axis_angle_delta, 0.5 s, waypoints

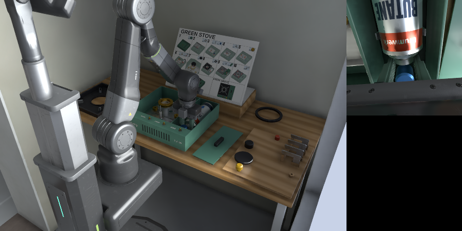R 370 -119 51, 0 0 -100, -2 -100 0, 33. Base. Camera -581 -654 829, 71 45 -55, 53 -85 -1

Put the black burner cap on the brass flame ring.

position: 0.0 0.0 0.0; rotation: -0.16 -0.99 0.01 0.3; gripper: 4.3
base: 0.0 0.0 0.0
